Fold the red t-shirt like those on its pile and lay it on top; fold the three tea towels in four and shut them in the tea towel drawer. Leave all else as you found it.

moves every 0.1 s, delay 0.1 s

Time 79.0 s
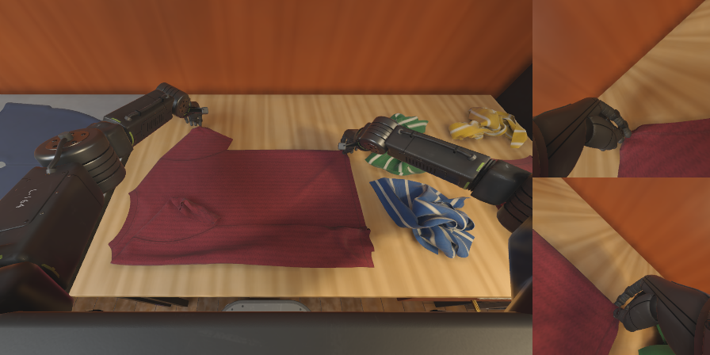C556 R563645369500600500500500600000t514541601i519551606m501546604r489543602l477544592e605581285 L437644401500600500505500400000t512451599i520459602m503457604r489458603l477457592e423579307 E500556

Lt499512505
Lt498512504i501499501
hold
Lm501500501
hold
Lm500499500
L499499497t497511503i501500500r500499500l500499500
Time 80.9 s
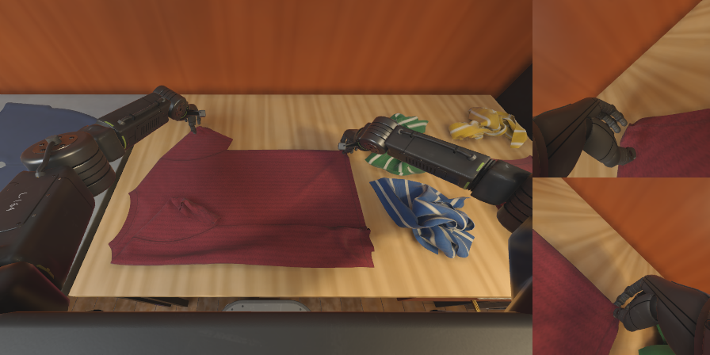C556 R563645369500600500500500600000t514541601i519551606m501546604r489542602l477544592e605581285 L435645398500600500505500400033t511483605i520437605m503438605r489438603l477437592e419580305 E500556

L500510498
L500510498t501501500i499500500
L501508498
L500505498
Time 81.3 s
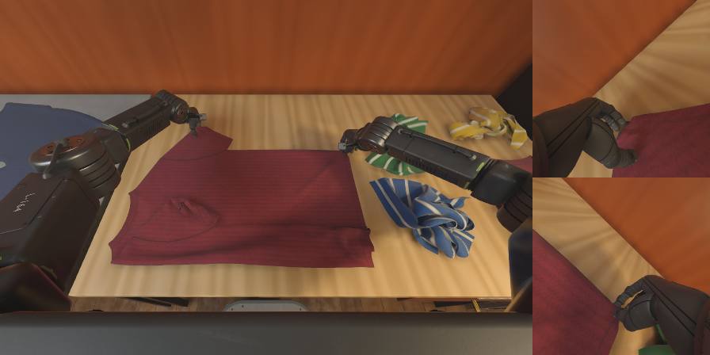C556 R563645369500600500500500600000t514541601i519551606m501546604r489542602l477544592e605581285 L435648398500600500505500400038t512486605i518435605m503435605r489435602l477433592e420581305 E500556

hold
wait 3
L500500498
L500502498
L500503498
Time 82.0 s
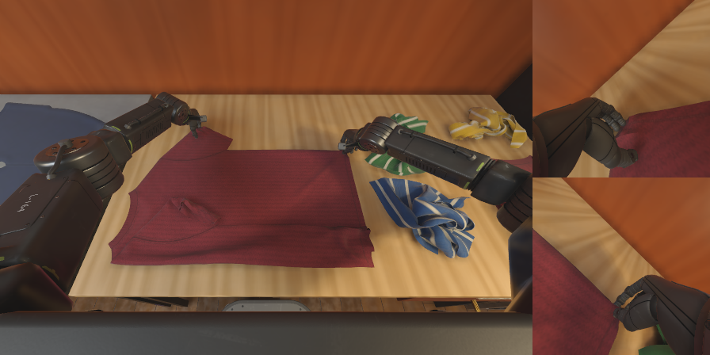C556 R563645369500600500500500600000t514541601i519551606m501546604r489542602l477544592e605581285 L435649398500600500505500400038t512486605i518436605m503435605r489435602l477433592e421582305 E500556

L500504498
hold
L500503498
hold
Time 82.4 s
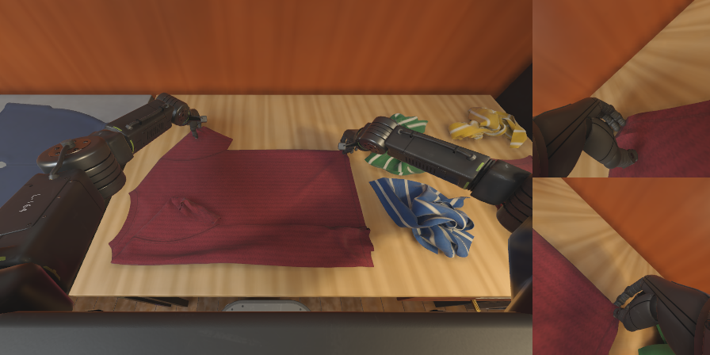C556 R563645369500600501500499600000t514541601i519551606m501546604r489542602l477544592e605581286 L435650399500600500505500400038t512486605i518435605m503435605r489435602l477433592e422582306 E500556

hold
Lt501498500r500504500l500504500
Lt502484497i500507499m500504499r500506500l500506500
L500502498t503468490i499516497m501509498
Lt505459482i499522494m501512497r500503500l500503500
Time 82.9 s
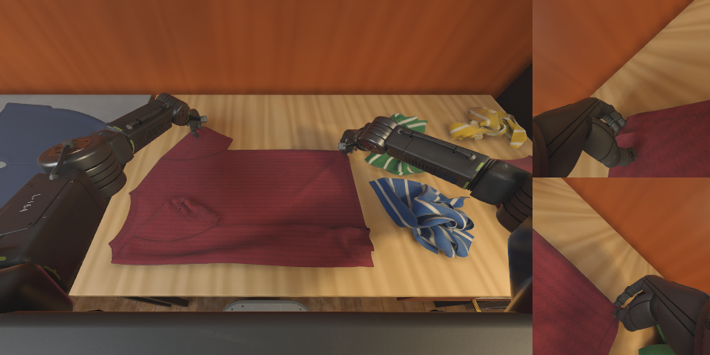C556 R563645369500600501500499600000t514541601i519551606m501546604r489542602l477544592e605581286 L435650399500600500505500400029t513479604i518439605m503437605r489439603l477438592e422582306 E500556

Li500519494m500511497r500505500l500504500
L500501498t501489495i500511497m500508499r500506500l500506500
Lt500496500i500508499m500504500r500506500l500506500
Lt499502503i500505500m500501501r500505500l500506500
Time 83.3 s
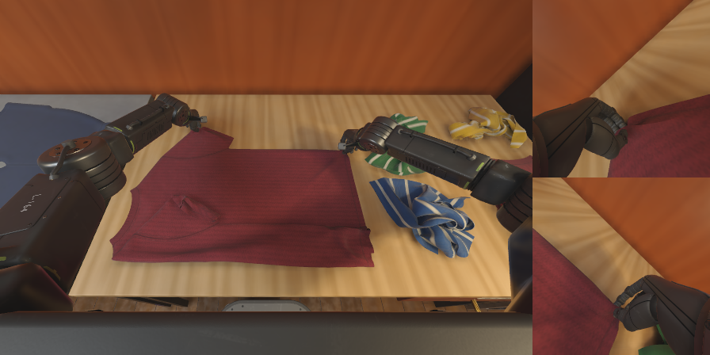C556 R563645369500600501500499600000t514541601i519551606m501546604r489542602l477544592e605581286 L435650399500600500505500400000t515458597i518448603m503448603r489445603l477443592e422582305 E500556

L500502498t499505504i500503500r500505500l500505500
Lt499507504i500502500m500501501l500504500
Lm500500501l500502500
Lt500508502i500498501m500498501r500498500l500497500
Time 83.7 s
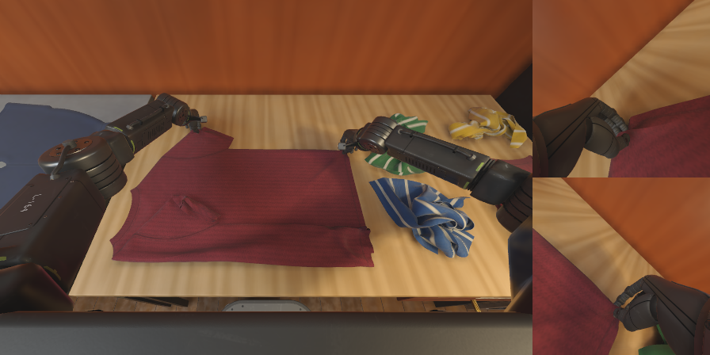C556 R563645369500600500500500600000t514541601i519551606m501546604r489542602l477544592e605581286 L435650399500600500505500400002t513464602i518450604m503449604r489450603l477449592e422582306 E500556

Lt499512502i500494501m500495501r500493500l500493500
Lt499512502i500493501m500494501r500492500
Lt499511502i500493502l500495500
Lt500509502i500493502m500496501
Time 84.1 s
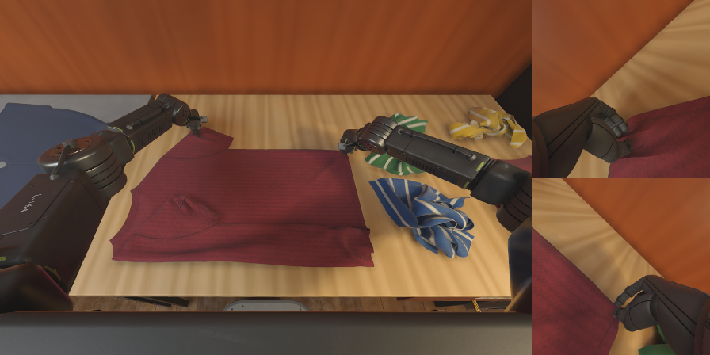C556 R563645369500600501500499600000t514541601i519551606m501546604r489542602l477544592e605581286 L435650399500600500505500400015t513473603i517447604m503445605r489444603l477443592e422582306 E500556

Lt500500501i500497501m500499500r500504500l500503500
Lt501491498i500502499m500503499r500506500l500505500
L499502498t502483495i500506498m500505498
Lt502483494i500507498m500505499
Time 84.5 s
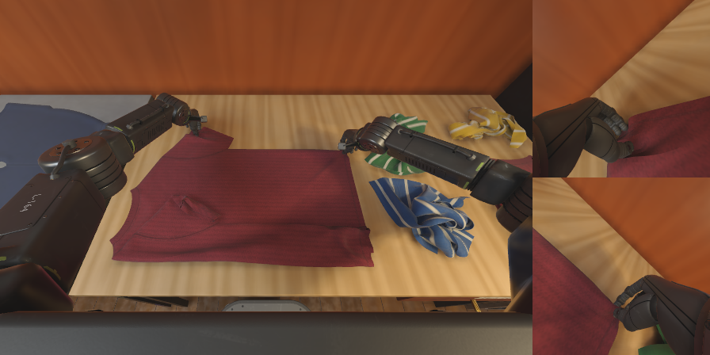C556 R563645369500600501500499600000t514541601i519551606m501546604r489542602l477544592e605581286 L435650399500600500505500400014t512472604i517446604m503444605r489447603l477445592e422582306 E500556

Lt503480491i500510497m500506498l500502500
L500501497t504474484i499515494m500509497r500502500
L500502497i499516494l500502500
Lt504478486i500515494r500502500
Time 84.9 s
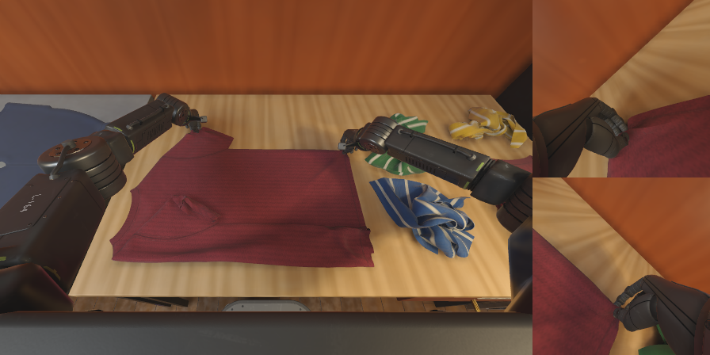C556 R563645369500600501500499600000t514541601i519551606m501546604r489542602l477544592e605581286 L435650399500600500505500400000t513461601i516449603m503451603r489449603l477448592e422582305 E500556

Lt503482490i501513496m501505499r500503500l500502500
Lt502489495i500510498m501503500l500502500
Lt502482491i499514496m500505499l500502500
Lt502480490i499514495m500506498r500502499l500502500
Lt504471481i499520491m500509496l500502500
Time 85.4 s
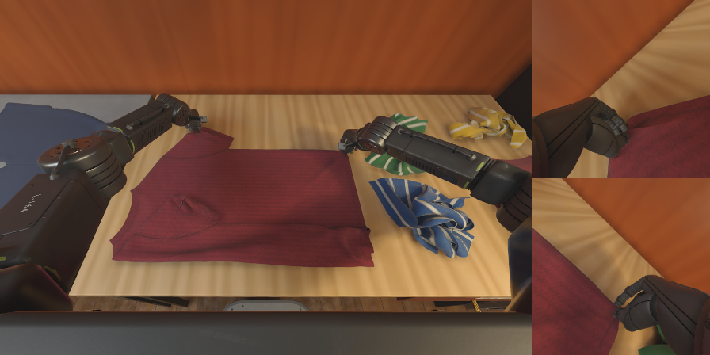C556 R563645369500600501500499600000t514541601i519551606m501546604r489542602l477544592e605581286 L435650399500600500505500400000t514462601i517450604m503452604r489452603l477451592e422582306 E500556

Lt505469479i499522490m501510496r500502500l500502500
Lt505469478
L500502498m501509496l500501500
Lt504468477i497523489r500502500l500502500
Lm500510495
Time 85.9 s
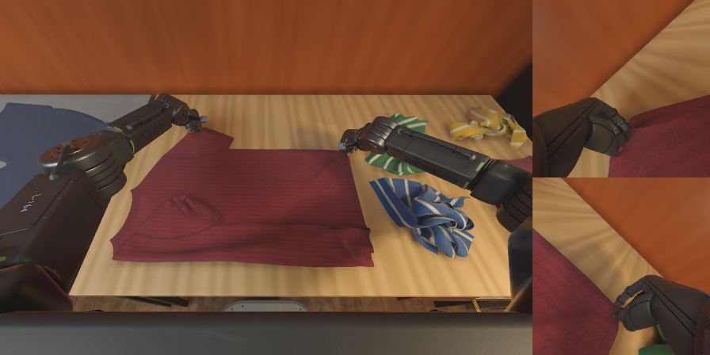C556 R563645369500600501500499600000t514541601i519551606m501546604r489542602l477544592e605581286 L435650399500600500505500400000t515461602i520450605m504453604r489455602l477453592e422582306 E500556

hold
Li498524489
hold
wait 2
R499499499 L500501497
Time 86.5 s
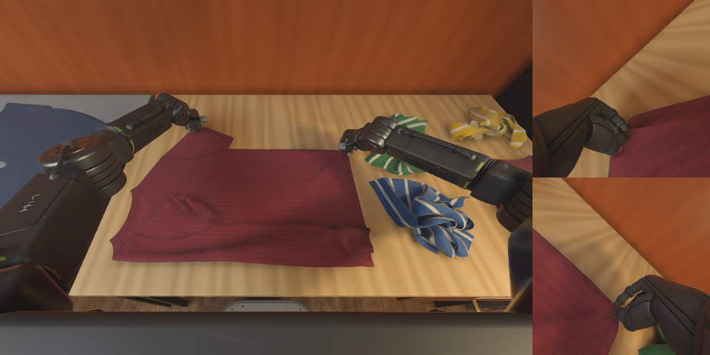C556 R563645369500600501500499600000t514541601i519551606m501546604r489542602l477544592e605581286 L435650399500600500505500400000t514461602i519450605m503454604r489456602l476455592e422582306 E500556

R499498499 L500499496
R499495498501500500500 L500494494
R500493496 L500488492
R500490494502500500500 L500481489501501500500
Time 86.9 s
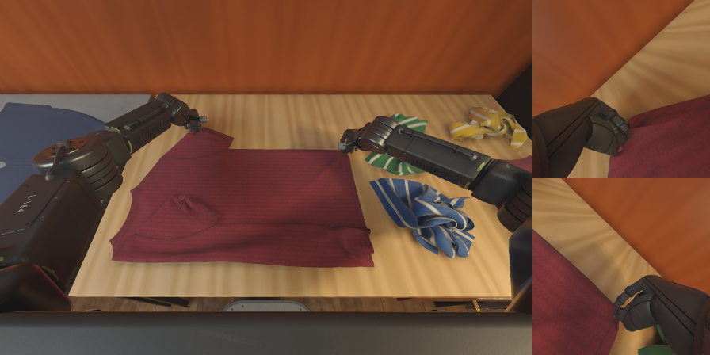C556 R563645369500600501500499600000t514541601i519551606m501546604r489542602l477544592e605581285 L435649398500600500505500400000t514461602i519449605m503453604r489456602l476455592e421582305 E500556

R500488493502500500500 L500474486t505468477r500501500l500501500
R500485491503500500500 L499469483i498525488
R500484490503499500500 L499466480
R499483489504499500500 L500464478500501500500
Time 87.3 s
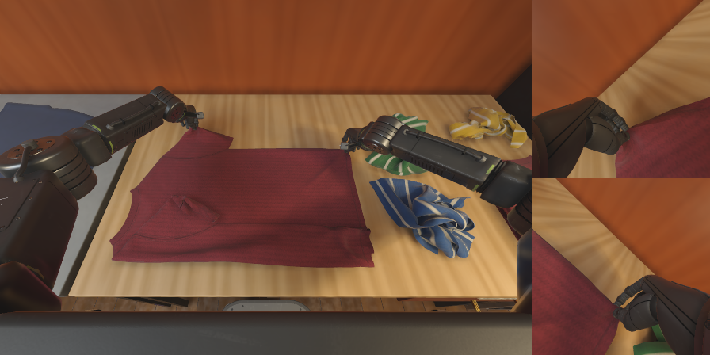C556 R563641367500600503500497600000t514541601i519551606m501546604r489542602l477544592e607580283 L435641394500600501504501400000t514460602i518449605m503453604r489457602l476455592e412579302 E500556

R500483488504499500500 L500463476501501500500m501510495
R499484487504500500500 L499464474
R500484487503500500500 L499465473501501500500e473482485
R499485486503500500500 L499466472
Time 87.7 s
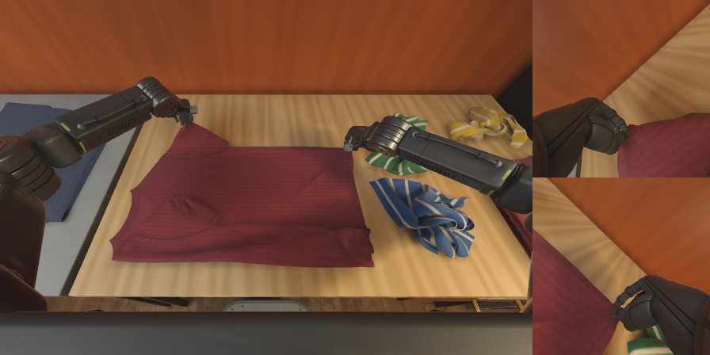C556 R563636364500600508499492600000t514541601i519551606m501546604r489542602l477544592e611578280 L435630387499600502503502400000t515460602i518449606m504453604r489457602l476456592e402574297 E500556

R500485485503499500500 L500468470500502500500
R500487485504499500500 L500470469
R500488484504499500500 L500473468
R500489484504500500500 L499475467500501499500
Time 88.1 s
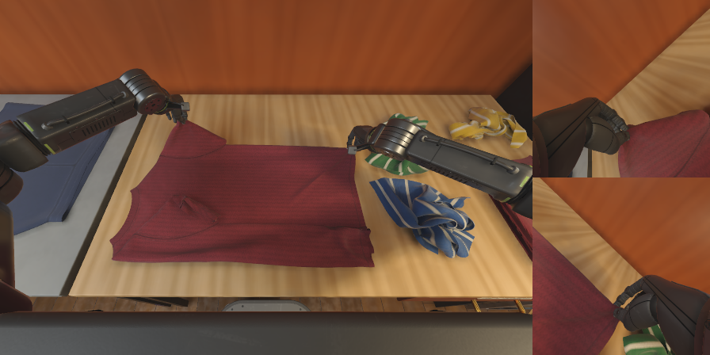C556 R563631359500599512499488599000t514541601i519551606m501546604r489542602l477544592e614576276 L435620378499600503502503400000t515460602i518449606m504453604r489457602l476456592e393569292 E500556

R500490483503500500500 L499477466
R500491483503500500500 L499480465501501500500
R500493483503499500500 L499482465
R500494483504499500500 L500485465
